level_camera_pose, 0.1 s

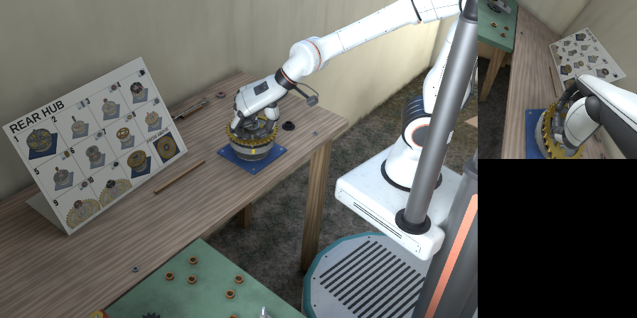R 25 864 1139, -8 99 13, -98 -5 -19, 3, tips 21 49 156, 26 82 158, 9 64 89, -13 61 80, -32 59 72. Base. Camera 957, -1 64 77, 100 1 0
R506716535492599513402495481003t500500500i500500500m500500500r500500500l500500500 B500500500

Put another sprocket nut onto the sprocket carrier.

R506716535492599513402495481002t502500499i500501499m500497510r499497509l502496505
